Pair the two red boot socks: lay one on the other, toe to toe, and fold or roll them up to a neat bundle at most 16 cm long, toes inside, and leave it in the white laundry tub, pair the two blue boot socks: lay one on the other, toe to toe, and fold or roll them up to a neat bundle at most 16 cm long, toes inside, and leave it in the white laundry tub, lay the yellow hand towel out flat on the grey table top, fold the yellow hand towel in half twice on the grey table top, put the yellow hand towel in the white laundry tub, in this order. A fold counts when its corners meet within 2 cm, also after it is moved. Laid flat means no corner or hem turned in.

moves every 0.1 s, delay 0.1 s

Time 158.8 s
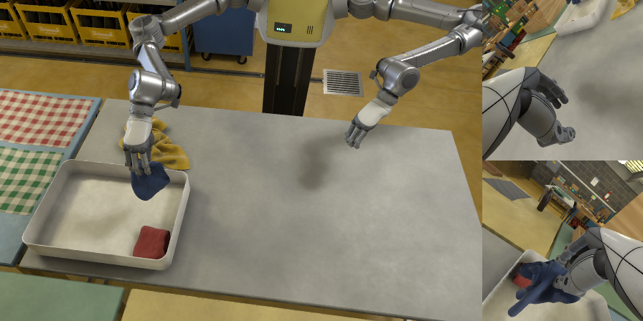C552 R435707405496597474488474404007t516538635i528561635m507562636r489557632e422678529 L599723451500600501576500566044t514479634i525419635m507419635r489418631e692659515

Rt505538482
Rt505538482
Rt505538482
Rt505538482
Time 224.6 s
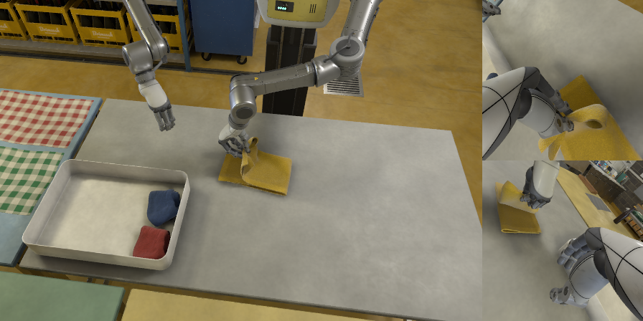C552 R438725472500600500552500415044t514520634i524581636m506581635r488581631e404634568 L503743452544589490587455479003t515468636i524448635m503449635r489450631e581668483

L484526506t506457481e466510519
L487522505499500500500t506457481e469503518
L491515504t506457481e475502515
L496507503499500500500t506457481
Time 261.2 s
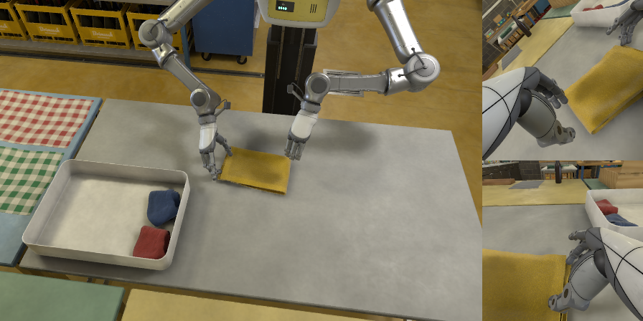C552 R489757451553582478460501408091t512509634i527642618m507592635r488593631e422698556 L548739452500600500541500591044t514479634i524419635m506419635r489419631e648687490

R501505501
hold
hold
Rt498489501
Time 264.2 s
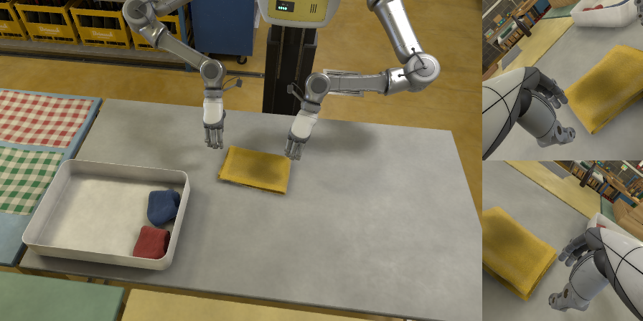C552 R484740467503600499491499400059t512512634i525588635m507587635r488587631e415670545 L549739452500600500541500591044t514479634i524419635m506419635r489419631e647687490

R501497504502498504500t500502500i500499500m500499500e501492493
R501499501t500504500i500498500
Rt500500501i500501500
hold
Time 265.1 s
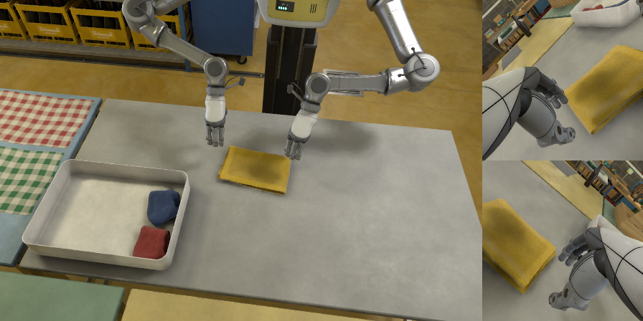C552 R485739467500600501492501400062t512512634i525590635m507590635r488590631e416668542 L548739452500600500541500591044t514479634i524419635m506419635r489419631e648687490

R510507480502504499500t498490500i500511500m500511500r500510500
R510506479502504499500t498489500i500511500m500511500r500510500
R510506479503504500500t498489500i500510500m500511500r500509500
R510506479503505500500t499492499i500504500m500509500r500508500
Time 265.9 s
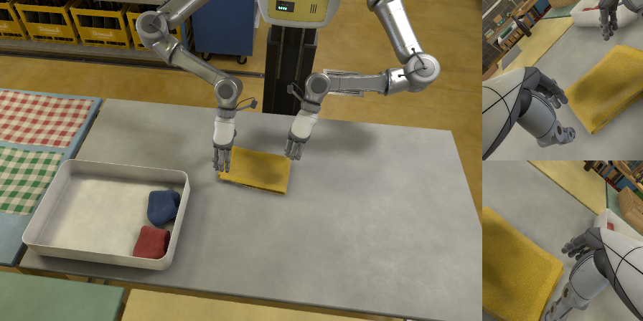C552 R493746449502600510480510403103t509490633i525612635m507613635r488613631e430674526 L549739452500600500541500591044t514479634i524419635m506419635r489419631e648687490

R507512489
R505514494500501500500
R503516499500501500500
R501515501
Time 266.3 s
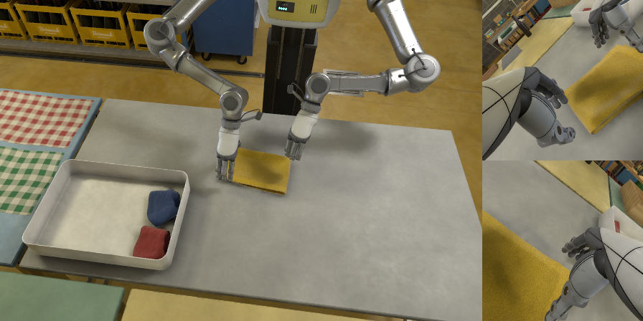C552 R496752443503599512476512404103t509490633i525613635m507613635r488614631e435677521 L549739451500600500541500591044t514479634i524419635m506419635r489419631e648687490

R500513502
R500510503
R501505502
R501501501
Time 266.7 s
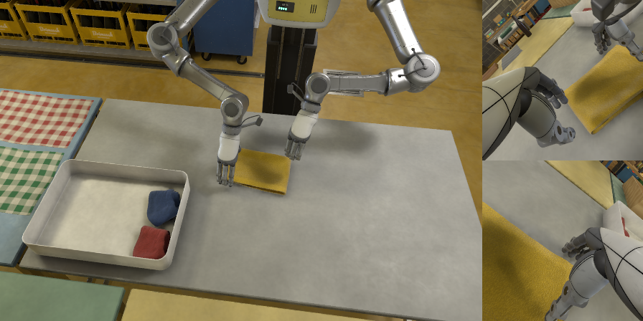C552 R496758444503599512475513404103t509490633i525613635m507613635r488614631e437681522 L549739452500600500541500591044t514479634i524419635m506419635r489419631e648687490

hold
hold
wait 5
R499499503
R499499505
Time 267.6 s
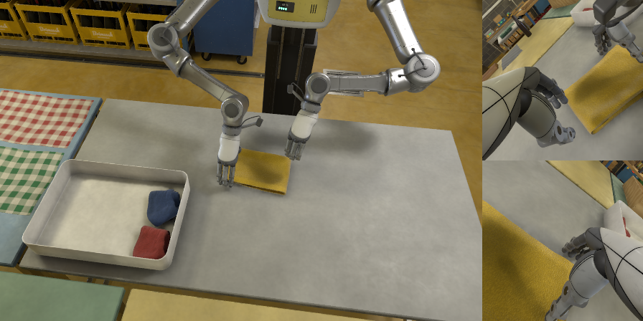C552 R496758444503599512475512404103t509490633i525613635m507613635r488614631e437681522 L549739452500600500541500591044t514479634i524419635m506419635r489419631e648687490

R500499506
R501499507
R500499507
R500499507
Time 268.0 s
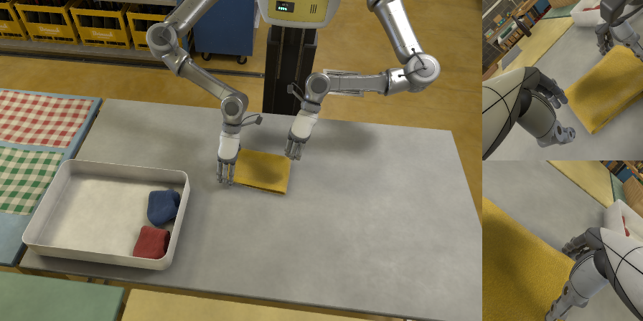C552 R496758446503599512476512404103t509490633i525613635m507613635r488614631e436682523 L549739452500600500541500591044t514479634i524419635m506419635r489419631e648687490

R500499507e499497500
R500499506
R500498505
R500499505
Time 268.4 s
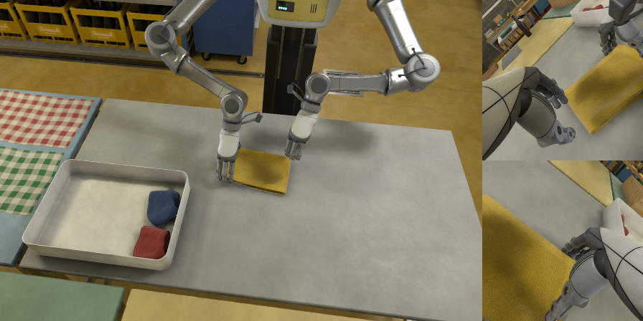C552 R496758448503599512475512404103t509490633i525613635m507613635r488614631e435681524 L549739452500600500541500591044t514479634i524419635m506419635r489419631e648687490

hold
R501499502
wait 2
R500499502
R499499503
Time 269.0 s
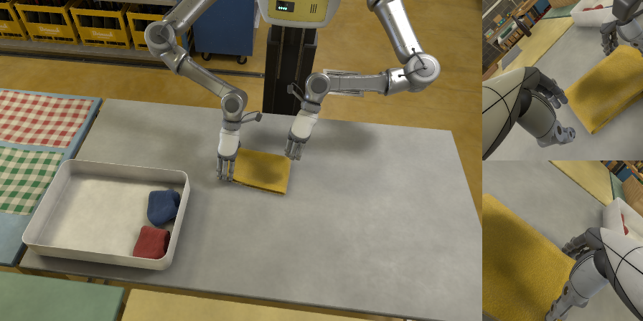C552 R496758449503599512475512404103t509490633i525613635m507613635r488614631e434681524 L549739452500600500541500591044t514479634i524419635m506419635r489419631e648687490

R499499504
R499498503
hold
R500499501
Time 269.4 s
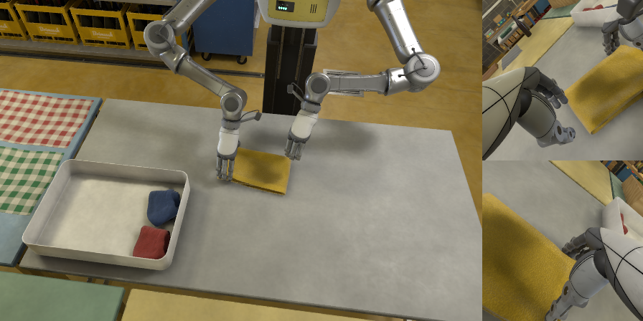C552 R495758450503599512475512404103t509490633i525613635m507613635r488614631e434681525 L549739452500600500541500591044t514479634i524419635m506419635r489419631e648687490

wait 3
R500497499t500503501i500494501m500496500r500496500
R499494495t501507501i500490501m500493500r500493500
R498489492t502510500i500488500m500490500r500490500
R498484493t502510500i500490500m500490500r500490500
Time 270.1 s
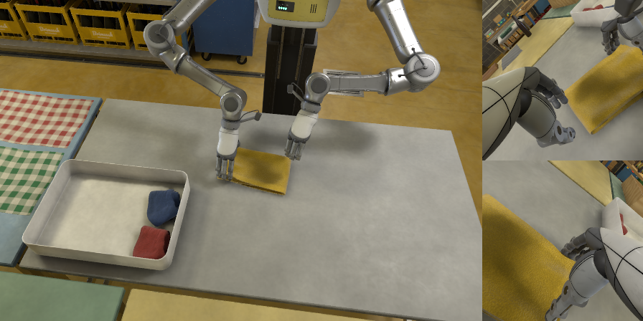C552 R495756449503599512475512404094t510495634i525604636m507607635r488608631e434679524 L549739452500600500541500591044t514479634i524419635m506419635r489419631e648687490

R500477500499499500500t502509500i500490500m500490500r500490500
R502472509497498500500t502509500i500490500m500490500r500490500
R505477521493496501500t502510500i500495500m500489500r500490500e486492511
R506486530490493502500t501509500i500496500m500495500r500495500
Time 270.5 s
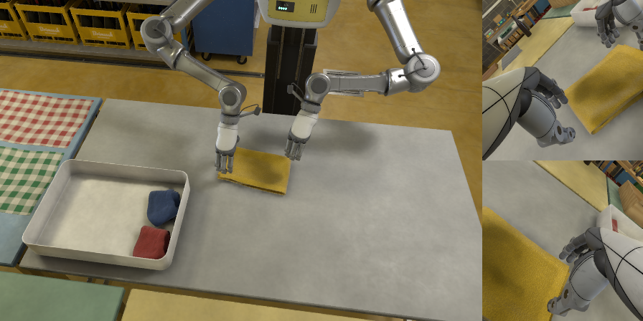C552 R495748449503599510477510403071t511506634i525592635m507595635r488596631e431676525 L549739451500600500541500591044t514479634i524419635m506419635r489419631e648687490

R507492535489491502500t501504500i500496500m500495500r500495500
R507494534489491502500t499500500i500499500m500499500
R506496528491493501500t500506500i500496500m500497500
R505497520494495501500t500501500i500499500m500499500
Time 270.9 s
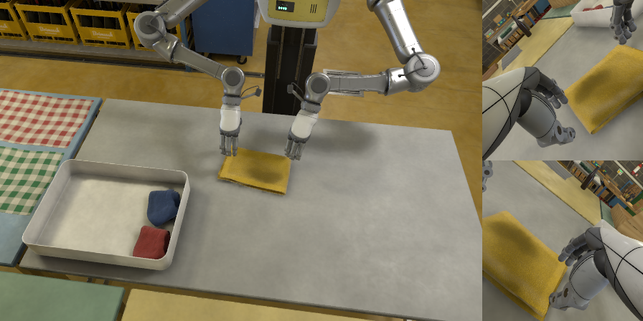C552 R497743461499600494488494401058t512513634i525588635m507588635r488588631e425677534 L549739452500600500541500591044t514479634i524419635m506419635r489419631e648687490

R503499510t500503500i500498500m500499500
R502500504499499500500t500499500i500501500
Rt500499500
R500499501
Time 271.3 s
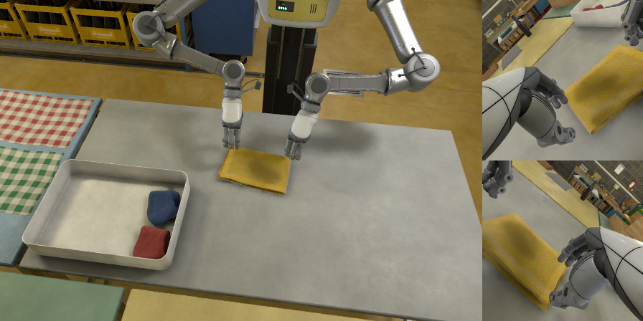C552 R498743466499599488492488401054t513516634i525586635m507587635r488588631e423680538 L549739452500600500541500591044t514479634i524419635m506419635r489419631e648687490

R500499501 L500500502t500502500i501498500m500498500r500498500
R500503501e501500498 L497505503498500501500t499505500i500494500m500494500r500494500
R501509501e503503498 L493513504496500501500t499505500
R501514501e504508500 L488521505495500502500
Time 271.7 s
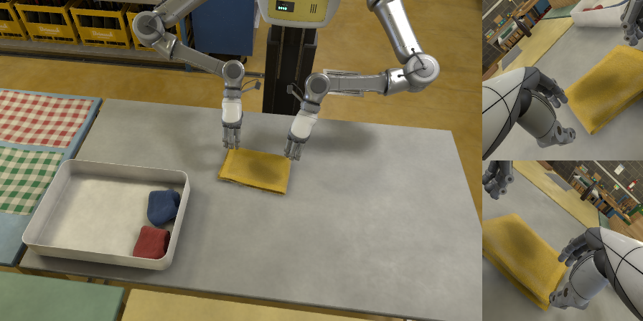C552 R498743466499599488493488401055t513515634i525587635m507587635r488588631e423679538 L548740452500600499541501591049t513481634i525417635m506416635r489416631e647688490

R501518501e504511501 L485525506494500503500i500499500
R500521501e505513502 L487527506494500503500
R500522501e505513502 L491527505495500502500
R501522501e506513502 L495525503
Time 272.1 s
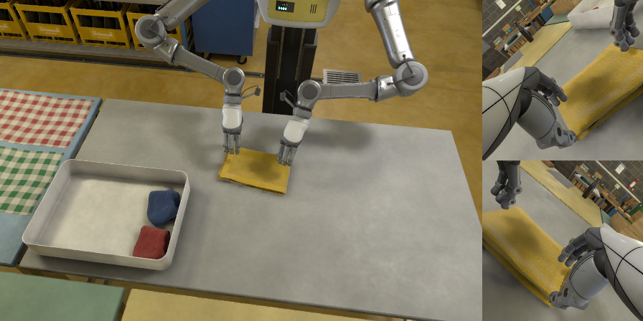C552 R498751466499599488493488401055t513515634i525587635m507587635r488588631e424684538 L542750453497600491540509591055t513485634i524413635m506413635r489413631e643697494

R501521502e506513502 L499523502499500501500
R500516501 L500517501
R501511501 L501512501
R501506501 L501505501
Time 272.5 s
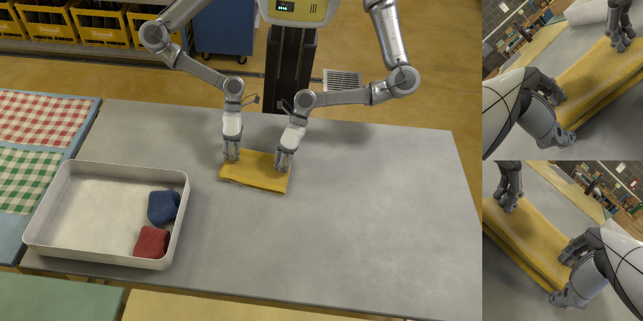C552 R498760466499599488493488401055t513515634i525587635m507587635r488588631e426688540 L541760454495599489540512591055t513485634i524413635m506413635r489413631e641703498

L501502501
hold
Lm500500501
Rt500502500i500498500m500498500r500498500 Lt500498500i500502500m500501501r500502500
Rt501505500i500495500m500495500r500495500 Lt501495500i500505500m500504500r500505500
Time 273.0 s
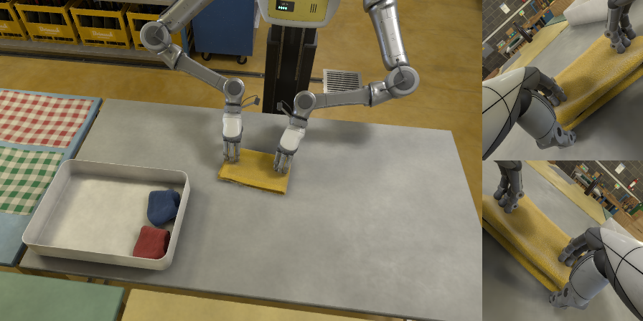C552 R498761466499599487493487401055t513515634i525587635m507587635r488588631e426690540 L541761454495599488540513591055t513485634i524413635m506414635r489413631e641704498

Lm500505500r500505500
Rt501504500i500495500m500495500r500495500 Lt501496500i500505500m500505500r500505500
Rt501504500i500495500m500495500r500495500 Lt501496500i500505500m500505500r500505500
Ri500495500r500495500 Li500505500m500505500r500505500
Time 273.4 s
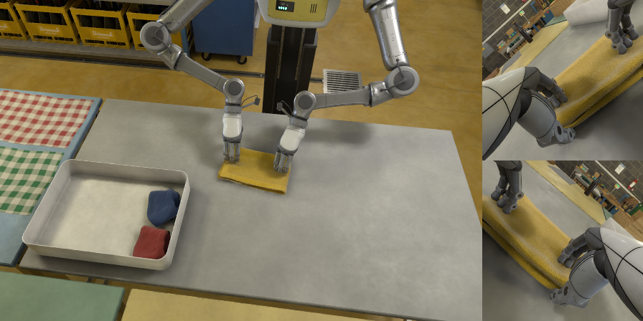C552 R498761465499599487493487401046t514520634i525583635m507583635r488582632e426690540 L541761453495599488540513591046t514480634i525417635m506417635r489419631e641704498

Rt501504500i500495500m500496500r500495500 Lt501496500i500505500m500505500r500505500
Rt501504500i500494500m500496500r500495500 Li500505500m500505500r500505500
Ri500494500m500496500r500494500 Lt501496500i500505500m500505500r500505500
Rt501504500i500494499m500496500r500494500 Lt501496500i500505500m500505500r500505500
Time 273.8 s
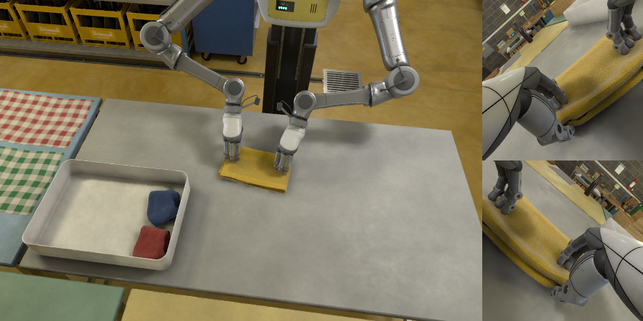C552 R498761465499599487493487401038t514524634i525578636m507579635r488576632e426690540 L541761454495599488540513591038t514476634i525421636m507422635r489425631e641704498

Ri500493499m500496500r500494500 Li500506500m500505500r500506500
Rt501504500i500494500m500496501r500494500 Lt501496500i500506500m500505500r500506500
Rt501504500m500496501r500494500 Lt501496500i500506500m500505500r500506500
Rt501504500i500494500m500496500r500494499 Lt501495500i500507500m500505500r500506499
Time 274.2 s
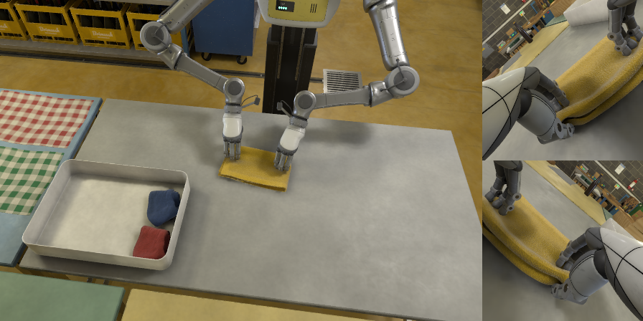C552 R498761465499599487493487401030t515528634i525574636m507575635r488570632e426690540 L541761454495599488540513591030t515473634i525426636m507427635r489431632e641704498

Rt501504500i500493499m500494500r500493499 Lt501495500i500507499m500505500r500507499
Rt501504500i499492499r500494499 Lt501495500i500508499m500505500r500506499
Rt501505500m499495500r500495500 Lt501494500i500508499m500505500r500506500
Rt501505500i499494500m499494500r500495500 Lt501493500i500502500m500505500r500506500
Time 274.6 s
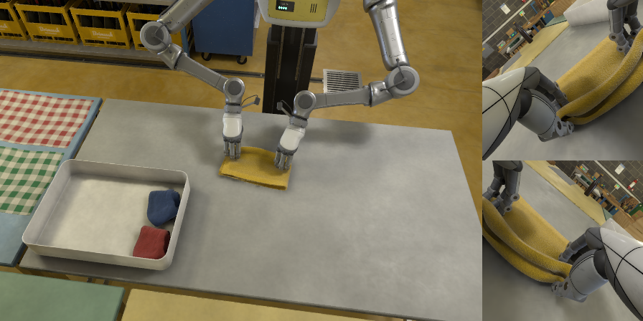C552 R498761465499599487493487401022t515531634i525569636m507570636r488563631e426690540 L541761454495599488540513591022t515470635i525432636m507431635r489436632e641704498

Rt501505500i500498500m500494500r500495500 Lt500498499m500506500r500506499
Rt501506499m500497499r500494500 Li499500499m499506499r500508499
Rt501507500m500499499r500494499 Lt502488497i499507498m499503498r500501499
Rr500493499 Lt503474493i498514496m499506497
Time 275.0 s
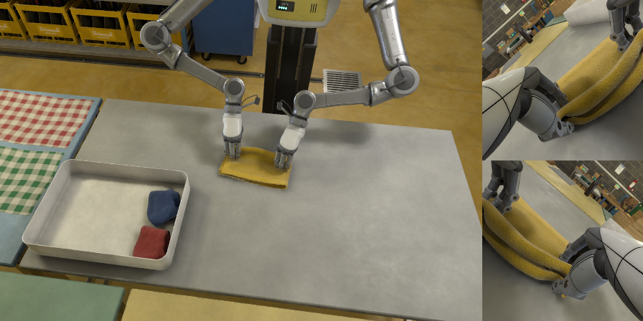C552 R498760465499599487493487401018t516534635i525568636m507568636r488558632e426689540 L540760454495599488541513590021t515471635i525432635m507435636r489441632e641704498

Rt501508498i499493498m500496499r500503499 Lt505463486i497520493m500509496
Rt502521492i498485495m499491497r500503499 Lt505463484i497521492m500510496
Rt504533485i497478492m499487495 Lt504465484
Rt504534483i497477491m499486495 Lt504465484
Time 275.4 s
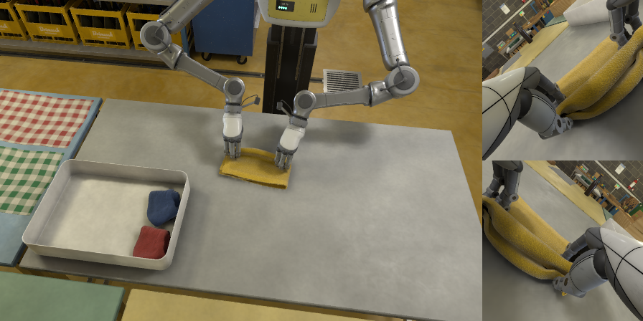C552 R498761465499599487493487401010t517540634i525565635m506567635r488560631e426689540 L540760454495599488541513590013t516463634i525435635m507434635r489438632e641704498

R499503502t504532484i497479492 Lt504465484m499511495r500503499
Rt504532484 Lt504465484
Rt504531485 Lt504465484
Rt504532485 Lt504465484
Rt504532485r501498500 Lt504465484
Rt504532485i497479492 Lt504465484
Rt504532485 Lt504465484i497521492
R499502502t504532484 L502502501t504465484m499512495
R499494501t504533484m500487495r500497499 L501494500t504465484
R499485499t504533484 L501485498t504465484
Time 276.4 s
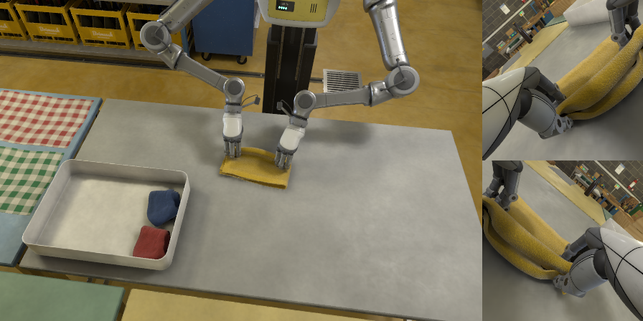C552 R498760466499599487493487401008t517540634i526563636m507566636r489560632e426689540 L540760454495599488541513590012t516463634i524435636m506434635r489438632e641703498

R498472496t504533484m499487495e495482493 L501472495500500500500t504465484r500506498e501484489
R498461494499500501500t504533484i495480491e494476491 L500461493499500500500t504465484e501478485
R497453490496500502500t504533484m499487495e494474490 L498454490496499500500t504465484e499477485
R497451487494500502500t504534484e495476491 L497451487494499501500t504465484r500505498e497479486
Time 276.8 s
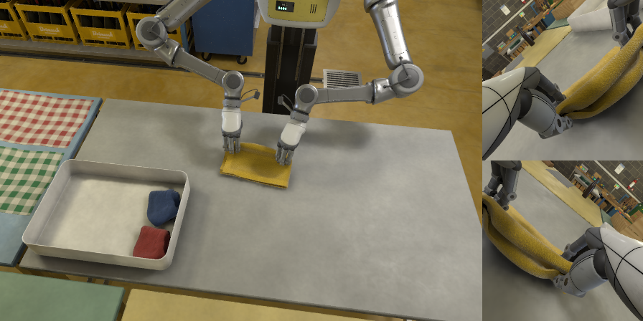C552 R497748463499599486493486401007t517541634i525563636m507565636r489560632e423680537 L540748451495599487541514590012t516463634i524435636m506435635r489440631e641696493

R496450483493500503500t504534484i497479491e496476491 L496450483492499501500t504465484i498521491e497478486
R496450482492500503500t504534484r500497499e498477491 L496450481491500501500t504465484e496478487
R496450482491500503500t504534484m499487494e498477492 L496450481491500502500t504465484m500512495e496478488
R496452483491500503500t504534484r500496499e499479493 L496451483491499502500t504465484e496479489
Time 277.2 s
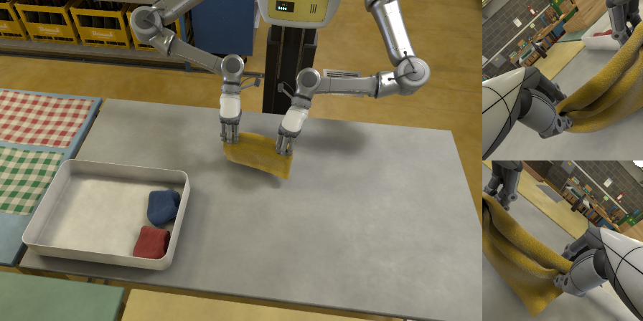C552 R496729456495597477493477403006t517541634i527563636m507565637r489560632e422673535 L538729444494597477540523589011t516462634i526435636m506434636r489440631e641689488

R497460486493500503500t504534484 L497461487493499501500t504466484
R498472491495500502500t504534484 L498473491495500500500t504466484
R500486496t504533484i494479491 L500486496t504466484
Rt504533483m499486493 Lt504466484
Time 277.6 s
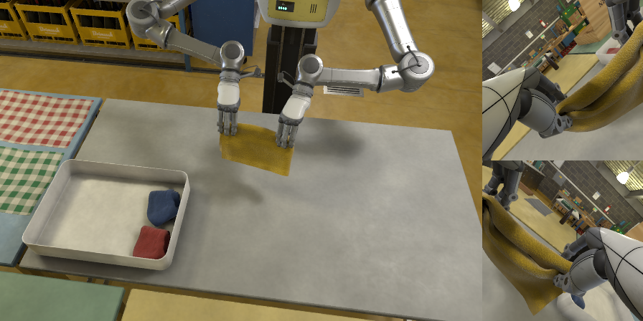C552 R494713450492594468494467406006t517542634i528563636m507566637r489560633e421665533 L537713437492594468539532586011t517461634i526435636m507434636r489440631e639681484

Rt504533484 L501499501499500501500t504466484
Rt504533484 Lt504466484
Rt504533484 Lt504466484
Rt504533484 Lt504466484
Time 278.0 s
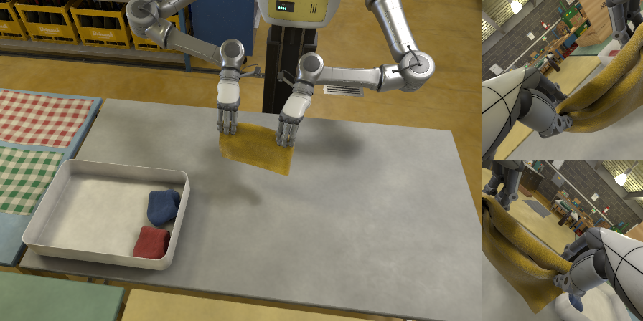C552 R494711449492594467494467406006t517542634i527563636m507566637r489560633e421665532 L537711437492594467538534586011t517461634i526435636m507434636r489440631e639681484

Rt504533484 Lt504466484
Rt504533484 Lt504466484
Rt504533484 L500499501t504466484
Rt504533484 Lt504466484
